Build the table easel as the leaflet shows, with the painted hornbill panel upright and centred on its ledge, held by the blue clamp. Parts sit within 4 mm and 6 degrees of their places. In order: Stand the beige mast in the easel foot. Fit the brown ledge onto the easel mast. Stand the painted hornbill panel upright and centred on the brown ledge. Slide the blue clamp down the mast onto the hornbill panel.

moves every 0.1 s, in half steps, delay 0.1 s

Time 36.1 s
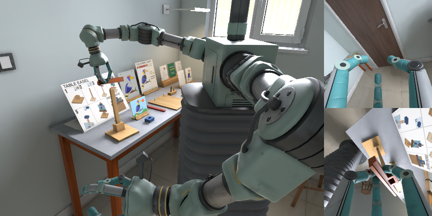C523 R431583524522597506506493600010t500489643i520509647m494499643e485524543 L467601345403513520521501598051t500534647i529484646m471483647e552534307

hold
hold
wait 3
R504498504
hold
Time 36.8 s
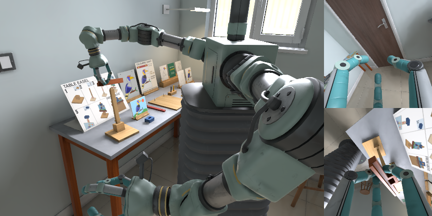C523 R430584523522597506505493600010t500489643i520509647m494499643e485525543 L467601345403513520521501598051t500534647i529484646m471483647e552534307

hold
R505500503509508498500
R506504500516514497500
R506516497517514495500
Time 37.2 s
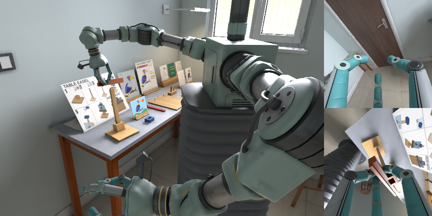C523 R431585524523597508507491599010t500489643i520509647m494499643e485525543 L467601345403513520521501598051t500534647i529484646m471483647e552534307

R507528496511510498500
R510534496
R509534498503502500500
R510534499
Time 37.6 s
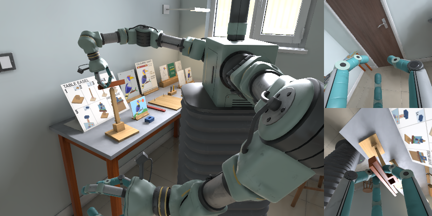C523 R431589523525596513512484598010t500489643i520509647m494499643e484527540 L467601345403513520521500598051t500534647i529484646m471483647e552534307

R509534498
R510538496
R509542495
R512554495
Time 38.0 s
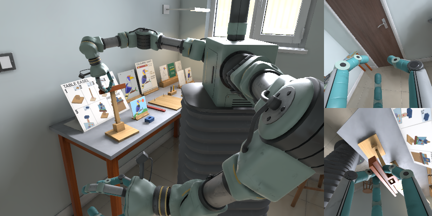C523 R432596522525596513512483598010t500489644i520509647m494499643e483530541 L467601345403513520521501598051t500534647i529484646m471483647e552534307

R513564494
R515578492
R516584491
R515590490
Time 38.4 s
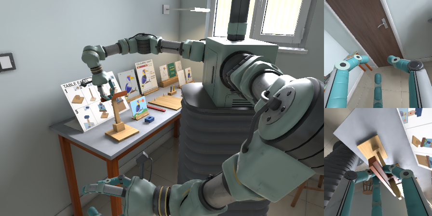C523 R434607521525596514512483598010t500488644i520509647m494499643e483536542 L467601345403513520521501598051t500534647i529484646m471483647e552534307

R516590488
R516590488
R516586491e499566490
R515580492
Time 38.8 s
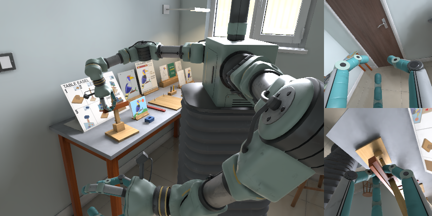C523 R436622519525596513512483598010t500488644i520509647m494499643e483546542 L467601345403513520521501598051t500534647i529484646m471483647e552534307

R513570494
R512554495
R510538496m515500492
R507524499
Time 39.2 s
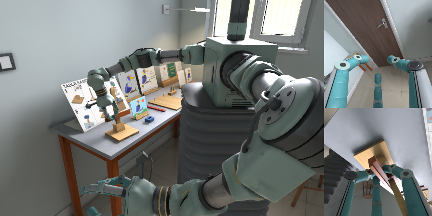C523 R438634517525596513512483598010t500488644i520509647m494499643e483555541 L467601345403513520521501598051t500534647i529484646m471483647e552534307

R506514500
hold
hold
hold
Rt500504498i489493495m508499496
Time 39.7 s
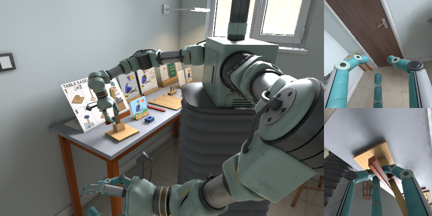C523 R438636517524596514512483598010t500488644i520509647m494499643e483557541 L467601345403513520521501598051t500534647i529484646m471483647e552534307

Rt500501500i499500500m501500500
Rt500499500i501501500m499501500
Rt500497500i502501500m498502500
Rt500496500i503501500m497502500
Rt500492500i504503499m490508501
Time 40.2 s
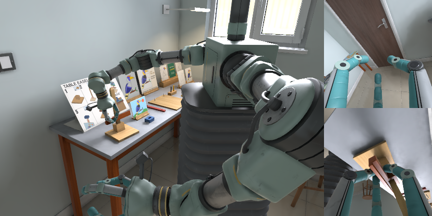C523 R438636517524596514512483598015t500486644i522510647m492499643e483557541 L467601345403513520521501598051t500534647i529484646m471483647e552534307

Rt500492501i502503499m487511502
Rt500494502i499502500m490509503
Rt500497502i497500500m495506502
Rt500498501m498503501
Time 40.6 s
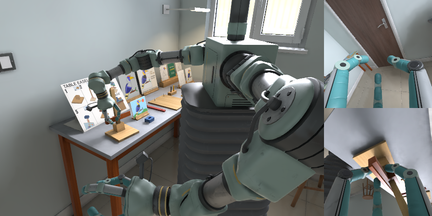C523 R438637517525596513512483598031t500478645i525513647m481509645e483557541 L467601345403513520521501598051t500534647i529484646m471483647e552534307

R501492501t500495501i501501500m495504501
R500484503i502502500
R501468499500502500500
R506450492501504501500
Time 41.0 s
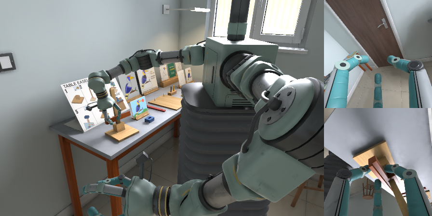C523 R438636517525596513512483598038t500473647i524513647m476513647e483557541 L467601345403513520521501598051t500534647i529484646m471483647e552534307

R515434478503512503500t500505500i495497500m505498500
R529424466505524506500i495497500
R540422461508534509500t500506500m505497500
R550424466509542510500t500502499i498499499m502498499
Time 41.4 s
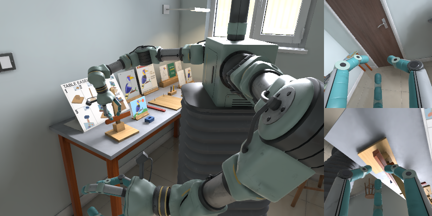C523 R440627514524596513518482597033t500476647i521512647m479513647e484551543 L467601345403513520521501598051t500534647i529484646m471483647e552534307

R555428480511546509500t500507498i492495497m508495497
R559432501509548508500t500502499i497498499m503498499
R561440523508548503500t500506498i493496497m507496497
R558448544508548503500t500498501i503502501m498502501
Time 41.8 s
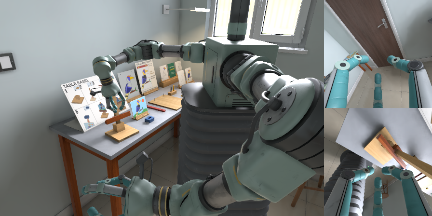C523 R448615510522597513542478588020t500482645i516509645m484509645e486545549 L467601345403513520521501598051t500534647i529484646m471483647e552534307

R555460561507550502500t500501500i499499500m502499500
R548470572504550502500t500497501i503502502m496502502
R542478580504550502500t500498501
R536484586504548502500
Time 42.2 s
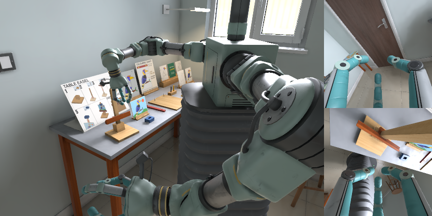C523 R457608518523597511566476572020t500482646i515509645m485509645e494542561 L467601345403513520521501598051t500534647i529484646m471483647e552534307

R530490588504548502500
R526494589503548500500
R525498591503550500500
R523500592503550500500
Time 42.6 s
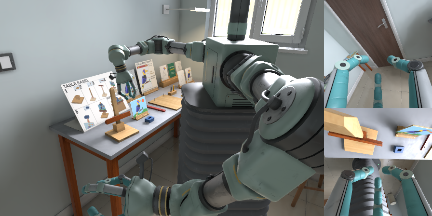C523 R462606532524597506583476550024t500480647i517510646m482510646e503542572 L467601345403513520521501598051t500534647i529484646m471483647e552534307

R520500592503550500500
R519502590501550501500
R516504590503548503500
R515508591503548503500
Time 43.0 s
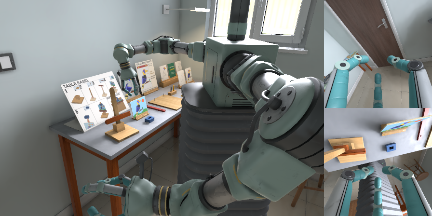C523 R465606547525597500594475524024t500480647i517510646m482510646e513543580 L467601345403513520521501598051t500534647i529484646m471483647e552534307

R515508591504548502500
R512510591503550500500
R510510590503550500500
R509514591503548500500
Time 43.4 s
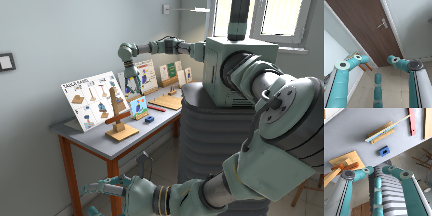C523 R467608562524597495597476496024t500480647i517510646m482510646e521544585 L467601345403513520521501598051t500534647i529484646m471483647e552534307

R508516590504548499500
R508518590504548499500
R505520587504548499500
R505526584504544499500
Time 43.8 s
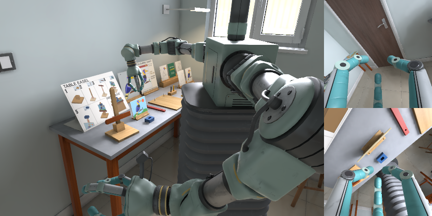C523 R468611577522597490592476469024t500480647i517510646m482510646e525545587 L467601345403513520521501598051t500534647i529484646m471483647e552534307

R506532575504536499500
R505538563504526499500
R506538543503516500500
R506532522
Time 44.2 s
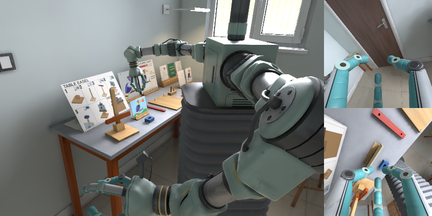C523 R468616590520597487582476449024t500480647i517510646m482510646e526548587 L467601345403513520521501598051t500534647i529484646m471483647e552534307

R507522507500504500500
hold
hold
R501498499
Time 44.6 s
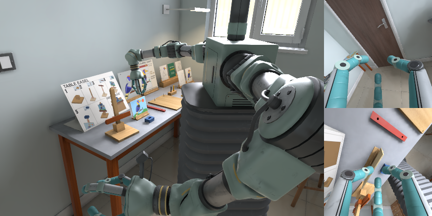C523 R469621593520597486580476445024t500480647i517510646m482510646e525550587 L467601345403513520521501598051t500534647i529484646m471483647e552534307

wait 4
R501496499
R500496497
hold
hold
hold
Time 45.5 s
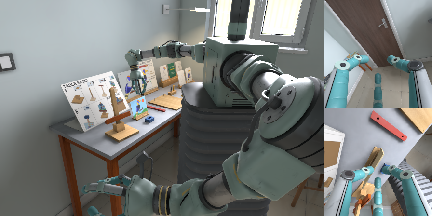C523 R469621593520597486580476445024t500480647i517510646m482510646e525550587 L467601345403513520521501598051t500534647i529484646m471483647e552534307

R504514496
R507532493501498501500t500504500i497498500m503498500
R512550492t500505500m504498500
R512554492t500505500i496498500m504498500
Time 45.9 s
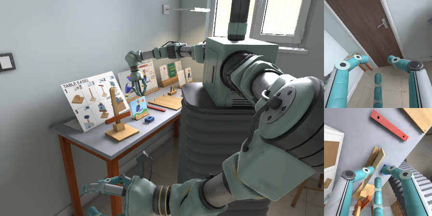C523 R469624592520597487580476446021t500482647i516509646m484509646e525551587 L467601345403513520521501598051t500534647i529484646m471483647e552534307

R512546495t500505500i496498500m504498500
R507534496t500505500i496498500m504498500
R506522497t500505500i496498500m504498500
R503512497t500505500i496498500m504498500
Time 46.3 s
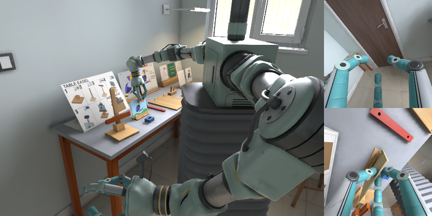C523 R470632591520597487581476446010t500488647i511507646m488507647e526554586 L467601345403513520521501598051t500534647i529484646m471483647e552534307

R501506499t500499500i500499500m504497500
Ri501500500m504497500
Rt500499499m505496500
Rt500502499i499499500m502498499
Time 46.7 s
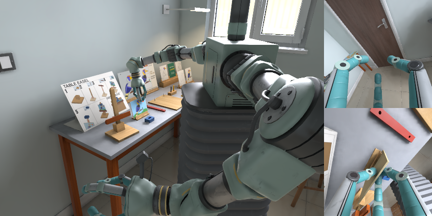C523 R470633591520597487581477446007t500487647i510506647m492505647e525555586 L467601345403513520521501598051t500534647i529484646m471483647e552534307

Rt500509496i491494495m508494494
Rt500515493i484490490m515490488
R503492500t500518490i480488486m520487484
R501482501
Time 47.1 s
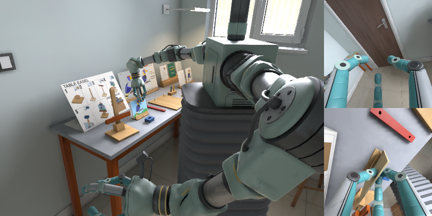C523 R470633591520597487581477446001t500490646i507505645m495504646e525555586 L467601345403513520521501598051t500534647i529484646m471483647e552534307

R499464501
R497444500
R502426485
R512412462497498500500
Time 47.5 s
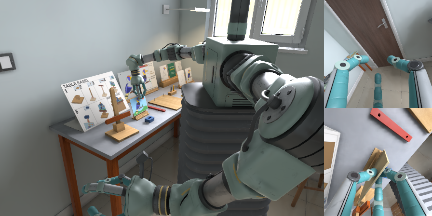C523 R470628592520597487581477446000t500490646i506505645m495504646e526553587 L467601345403513520521501598051t500534647i529484646m471483647e552534307

R515410433492494497500
R514414407483490493500
R502424388481490490500
R490434378482494486500
